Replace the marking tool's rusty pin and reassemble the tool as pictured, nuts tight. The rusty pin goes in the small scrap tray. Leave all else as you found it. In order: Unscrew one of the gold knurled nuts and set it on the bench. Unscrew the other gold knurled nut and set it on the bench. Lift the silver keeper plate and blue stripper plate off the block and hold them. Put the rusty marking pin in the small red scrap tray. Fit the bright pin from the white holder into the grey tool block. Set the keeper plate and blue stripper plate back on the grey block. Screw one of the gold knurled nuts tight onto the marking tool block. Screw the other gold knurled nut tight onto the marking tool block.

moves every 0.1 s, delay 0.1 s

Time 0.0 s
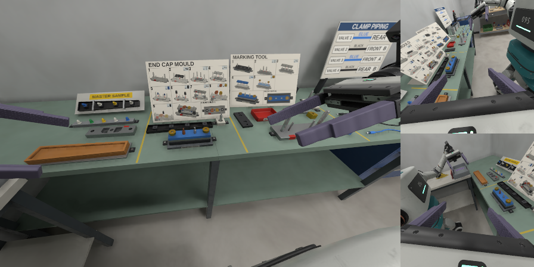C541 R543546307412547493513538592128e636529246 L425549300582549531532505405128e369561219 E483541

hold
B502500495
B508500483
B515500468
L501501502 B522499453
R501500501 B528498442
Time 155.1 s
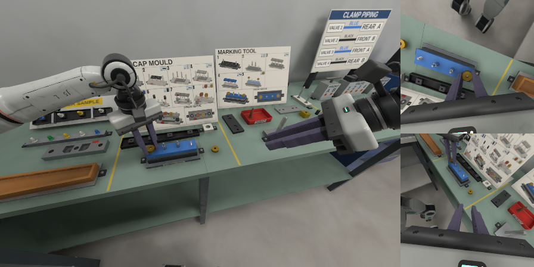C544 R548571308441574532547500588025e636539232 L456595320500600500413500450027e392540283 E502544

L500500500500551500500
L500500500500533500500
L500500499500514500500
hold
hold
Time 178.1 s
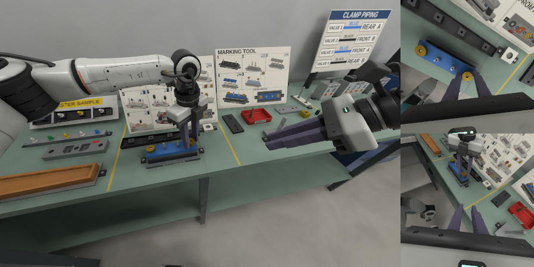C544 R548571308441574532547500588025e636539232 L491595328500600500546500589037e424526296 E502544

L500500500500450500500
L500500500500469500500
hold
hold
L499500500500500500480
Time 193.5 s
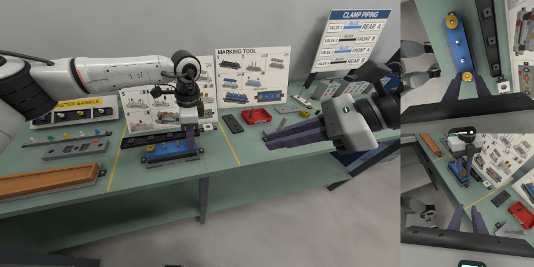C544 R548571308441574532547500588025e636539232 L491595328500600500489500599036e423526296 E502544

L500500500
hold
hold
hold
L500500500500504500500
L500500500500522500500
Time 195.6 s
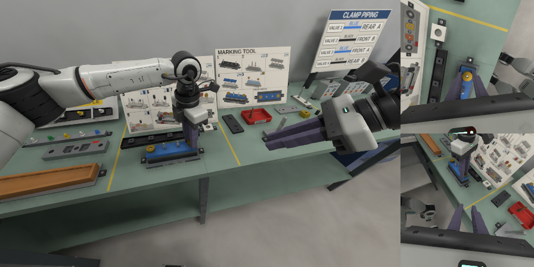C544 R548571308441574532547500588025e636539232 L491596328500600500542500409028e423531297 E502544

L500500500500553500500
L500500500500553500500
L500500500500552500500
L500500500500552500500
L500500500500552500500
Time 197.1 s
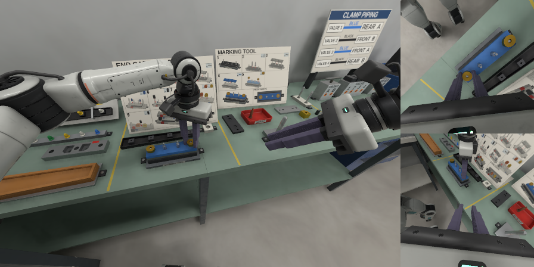C544 R548571308441574532547500588025e636539232 L491596328500600500407500536028e423534297 E502544

L500500500500541500500
L500500500500530500500
hold
hold
hold
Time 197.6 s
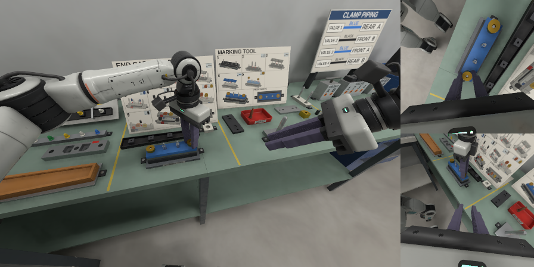C544 R548571308441574532547500588025e636539232 L491596328500600500427500568027e423535297 E502544

L500500500500502500517
hold
hold
hold
hold
hold
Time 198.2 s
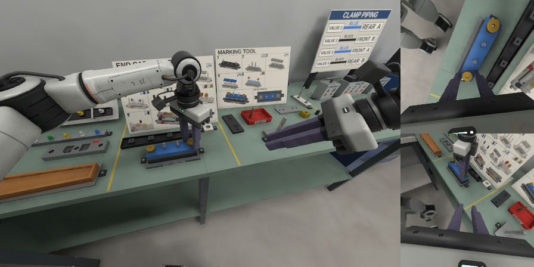C544 R548571308441574532547500588025e636539232 L491596328500600500428500569044e423535297 E502544

L500494500
L500483500e500488499
L498474499499497500526
L494471497498492499500
L488476495496484497500
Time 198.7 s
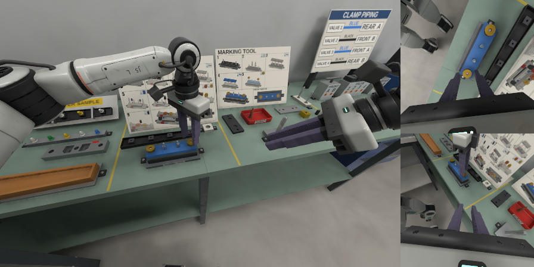C544 R548571308441574532547500588025e636539232 L490586327501600499424502565045e422529297 E502544

L482485492493476496500
L480491490492471495500
L479493490492470494500
L479493491492470494500
L480493491491470495500
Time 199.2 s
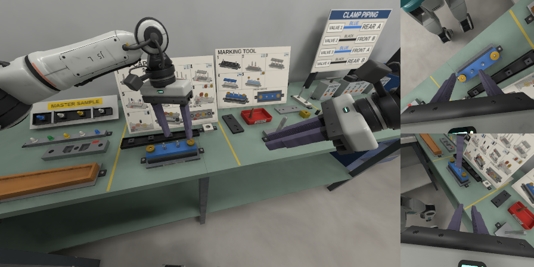C544 R548571308441574532547500588025e636539232 L479580323515598489403516517070e407530292 E502544

L481493491491470495500
L480493491492470495500
L479494492492470494500e467501478
L480493493492470494500
L480492493491470495500
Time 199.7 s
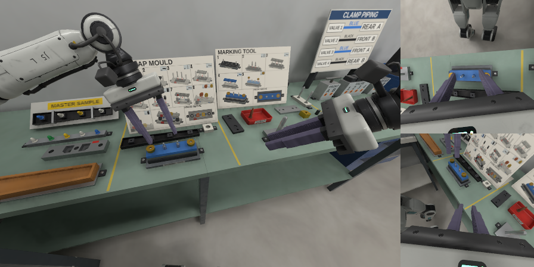C544 R548571308441574532547500588025e636539232 L468576318532594488413525458070e390531281 E502544

L480493493491470495500
L479493493492470494500
L479493494492470494500
L480493494492470494500
L479493494492470495500
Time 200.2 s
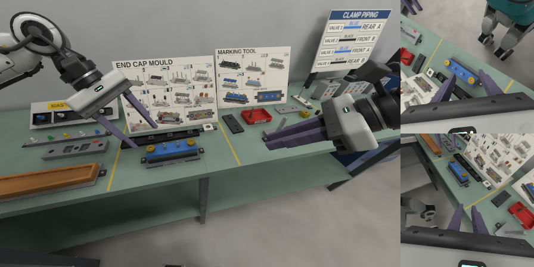C544 R548571308441574532547500588025e636539232 L457572315547588497453522414070e375534265 E502544

L478492494491470495500
L478492495491471494500
L479493495492471494500
L478494495492470495500
L479494495493472495500
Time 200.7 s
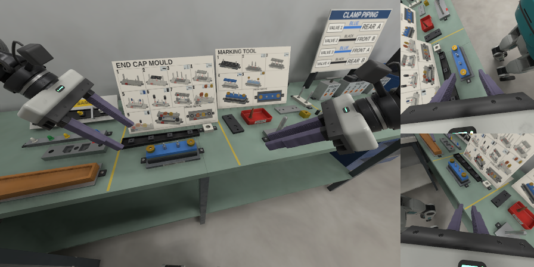C544 R548571308441574531547500588025e636539232 L445568311553583513510509401070e366535246 E502544

L482494496494476496500
L486496497495482497500
L491498498496489498500
L495499499498494499500
L498499500499497499500
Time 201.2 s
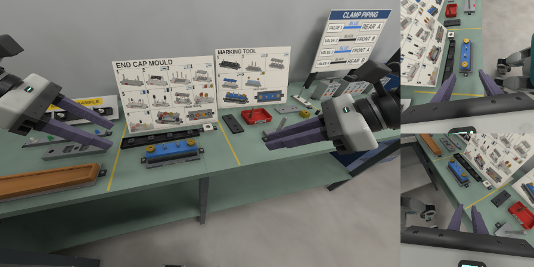C544 R548571308441574532547500588025e636539232 L438566310552582523540500408070e363536236 E502544

hold
hold
hold
hold
hold
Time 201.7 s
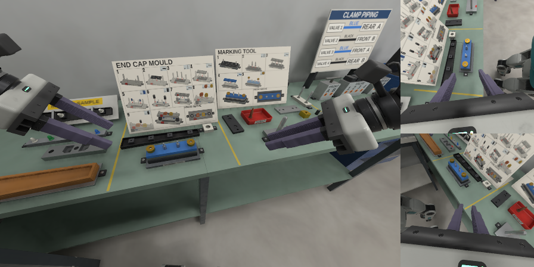C544 R548571308441574532547500588025e636539232 L438566310553582523540500409070e363536235 E502544

hold
hold
hold
hold
hold
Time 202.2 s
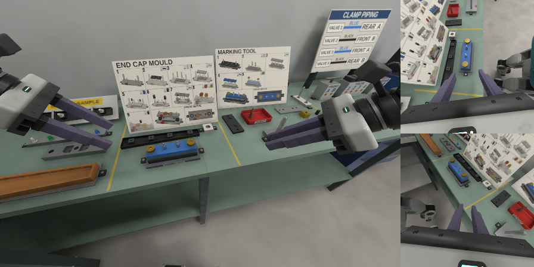C544 R548571308441574532547500588025e636539232 L438566310553582523540500408070e363536236 E502544

done
